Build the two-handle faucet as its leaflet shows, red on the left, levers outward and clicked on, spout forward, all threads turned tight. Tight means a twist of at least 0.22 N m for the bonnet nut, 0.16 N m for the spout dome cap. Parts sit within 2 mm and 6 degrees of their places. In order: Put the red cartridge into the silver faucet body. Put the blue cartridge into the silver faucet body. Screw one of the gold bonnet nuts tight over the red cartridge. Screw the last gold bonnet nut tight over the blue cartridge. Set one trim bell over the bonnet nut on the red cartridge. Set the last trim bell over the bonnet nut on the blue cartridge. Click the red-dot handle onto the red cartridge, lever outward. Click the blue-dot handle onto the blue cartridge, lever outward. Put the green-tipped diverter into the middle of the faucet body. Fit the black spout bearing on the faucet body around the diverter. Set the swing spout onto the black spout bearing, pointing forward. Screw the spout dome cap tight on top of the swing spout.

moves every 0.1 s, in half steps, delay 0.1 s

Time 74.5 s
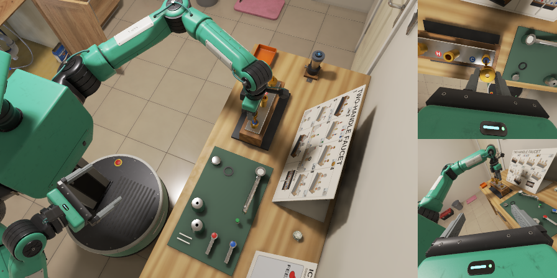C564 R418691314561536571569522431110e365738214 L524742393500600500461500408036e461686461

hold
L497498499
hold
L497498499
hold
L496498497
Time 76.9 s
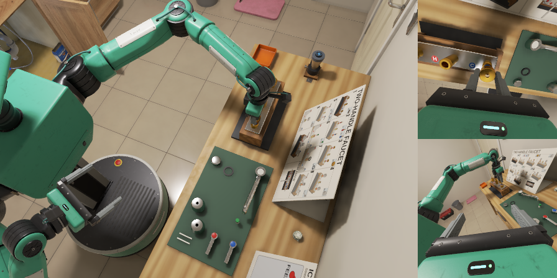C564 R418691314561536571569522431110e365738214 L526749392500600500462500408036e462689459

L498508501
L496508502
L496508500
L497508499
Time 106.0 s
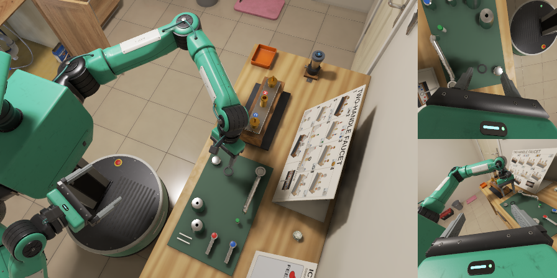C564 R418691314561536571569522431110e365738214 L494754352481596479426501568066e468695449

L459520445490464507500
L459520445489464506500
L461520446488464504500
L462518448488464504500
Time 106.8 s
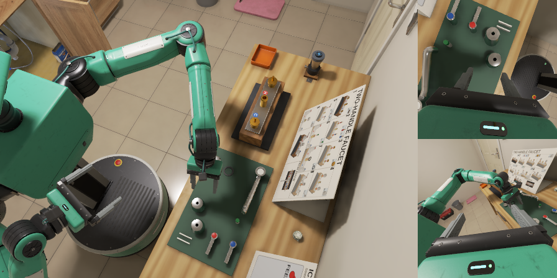C564 R418691314561536571569522431110e365738214 L477764328492590456402500518066e470698443

L475512466491476500500
L482508476494484501500
L489504488496490500500
hold
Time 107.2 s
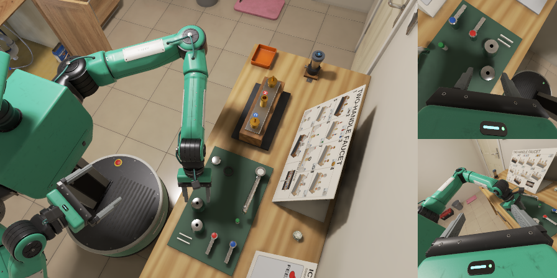C564 R418691314561536571569522431110e364738214 L472767320500587451400500500066e472698437

L498498501500500500500
hold
hold
L498506501
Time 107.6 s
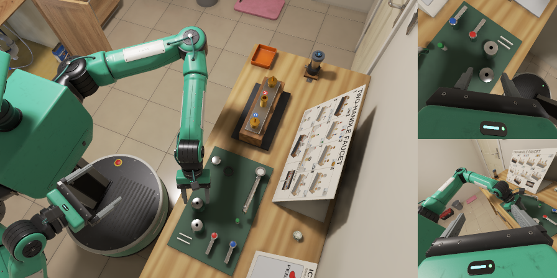C564 R418691314561536571569522431110e364738214 L472768319501587450400500498066e472698437

L496516502
L496526502500498500500
L498530501
L497530499
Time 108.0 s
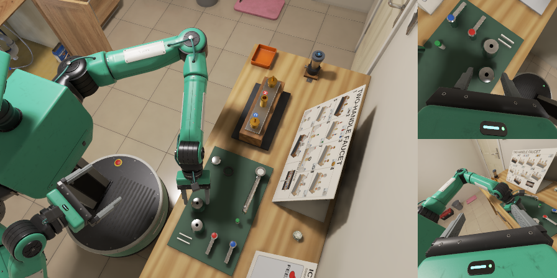C564 R418691314561536571569522431110e364738214 L471771320501587450400500498066e472700437

L497524499
L498514501
L498504501
L498500501
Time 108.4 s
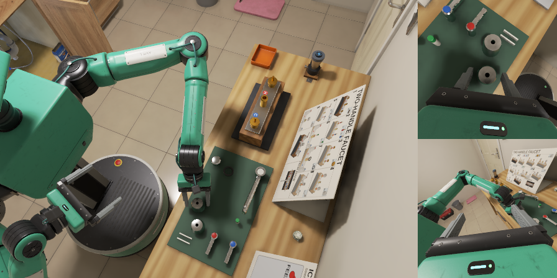C564 R418691314561536571569522431110e364738214 L471777319501587450400500498066e472703436

L498498501500500500460
L498498501500500500460
L498498501500500500460
L498498501502500499460
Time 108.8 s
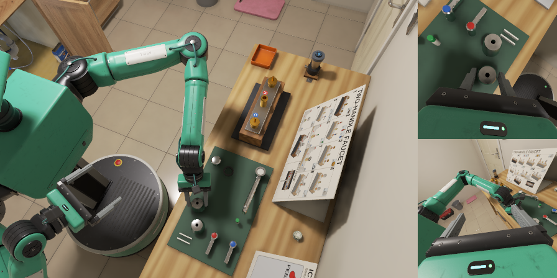C564 R418691314561536571569522431110e364738214 L471777319501587450400500498046e472703436

L498498501500500500490e500492496
L498498501500500500490e501494497
L498498501500500500490
hold
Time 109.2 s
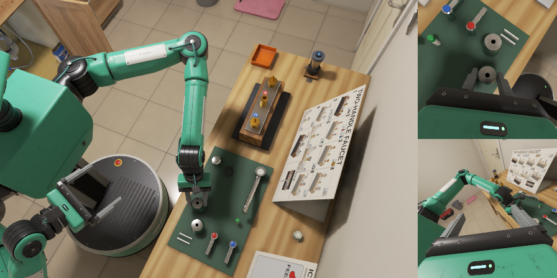C564 R418691314561536571569522431110e364738214 L471777319501587450400500498046e472702436

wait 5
L498500501
hold
L499500503
hold
hold
L498498501
L498484501
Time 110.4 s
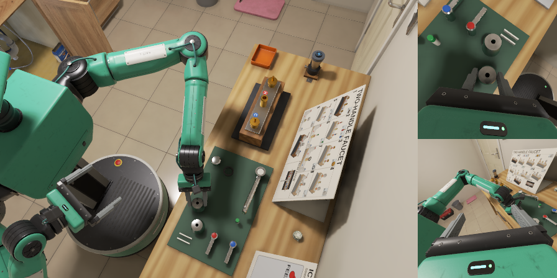C564 R418691314561536571569522431110e365738214 L471777319501587450400500498046e472703436

L499462503
L500436504
L502420508500498500500
L512410526500492500500e488456529
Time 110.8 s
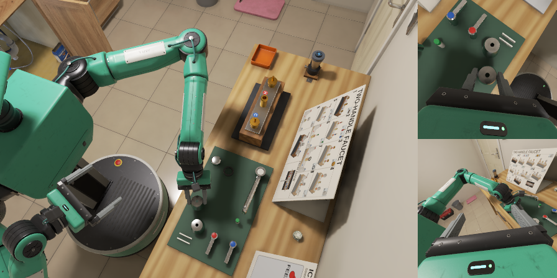C564 R418691314561536571569522431110e365738214 L472769320501587450400500498046e472699437

L522414545500484500500e481456549
L536432567500478500500e474470562
L546454584502472499500e469484576
L552470592502468499500e465494578
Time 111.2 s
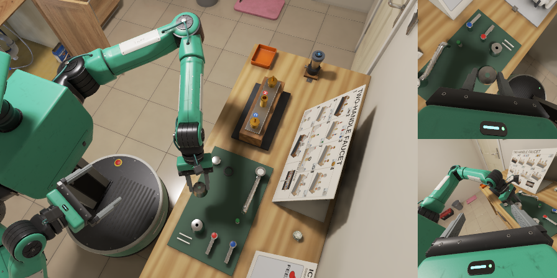C564 R418691314561536571569522431110e365738214 L477752329507587451401500486046e468691448

L553480594500468500500e462500573
L553484594500468500500e460502569
L553482594500466500500
L551484593502466499500
